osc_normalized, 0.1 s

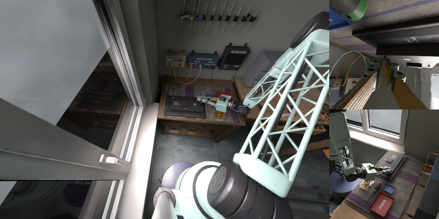R 707 -47 90, 46 80 -37, -87 50 0, 8. Camera 49 217 882, 54 5 -84, 9 -100 0

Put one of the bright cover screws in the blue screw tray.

[0.014, -0.023, 0.068, -0.029, 0.012, 0.042, 1.00]
